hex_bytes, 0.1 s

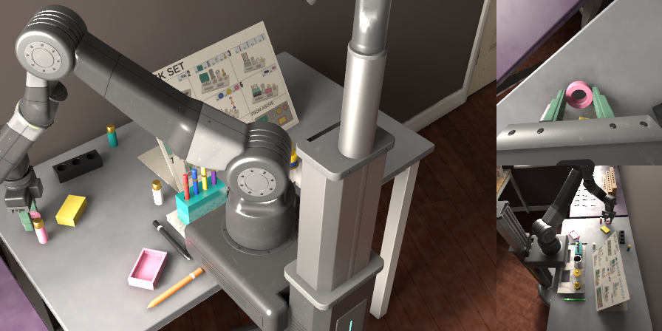R -534 1103 1045, 0 100 0, -10 0 100, 43. Base. Camera 1926, -1 67 74, 100 2 0

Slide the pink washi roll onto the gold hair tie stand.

77B87177280C8117E3B40800800800
